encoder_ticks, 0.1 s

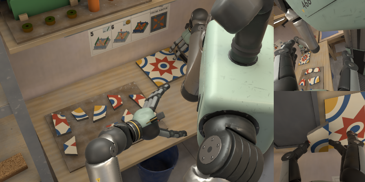R joints 9 2 89 107 -6 -98 -120, 164 -675 72, 15 -19 -97, 81 59 0, 49, tips 0 -36 145, 23 81 144, 0 31 146, -23 78 145. L joints 35 38 -40 136 -71 32 107, 204 -27 371, -63 -74 -25, -53 64 -56, 126, tips 0 76 145, 23 -74 147, 0 -74 147, -23 -74 147. Torso joints 917. Camera 207 641 1190, 10 -66 -74, -99 -16 0
2155,2073,3060,3262,1979,936,682,49,0,-36,145,23,81,144,0,31,146,-23,78,145,2445,2477,1591,3592,1243,2414,3261,126,0,76,145,23,-74,147,0,-74,147,-23,-74,147,917

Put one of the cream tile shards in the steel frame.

2151,2113,3089,3200,1971,965,661,34,0,-27,143,23,81,145,0,17,143,-23,77,145,2444,2478,1592,3591,1242,2415,3260,126,0,76,145,23,-74,147,0,-74,147,-23,-74,147,917
